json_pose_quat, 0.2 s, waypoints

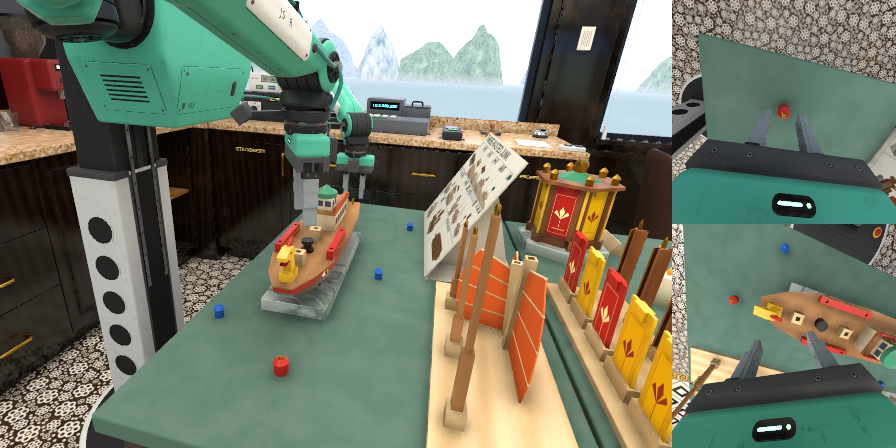R 404 -199 999, 0 0 -100, -50 87 0, 66. L 365 386 854, 0 1 -100, 100 5 0, 37. Base. Camera 586 -742 1200, -22 91 -36, 97 25 4
{"right": {"position": [0.404, -0.199, 0.999], "rotation": [0.001, -0.256, 0.967, 0.001], "gripper": 0.066}, "left": {"position": [0.365, 0.386, 0.854], "rotation": [0.000, -0.690, -0.724, -0.004], "gripper": 0.037}, "base": [0.000, 0.000, 0.000]}

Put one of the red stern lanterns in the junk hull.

{"right": {"position": [0.404, -0.200, 0.998], "rotation": [0.003, -0.256, 0.967, 0.001]}, "left": {"position": [0.365, 0.386, 0.850]}}
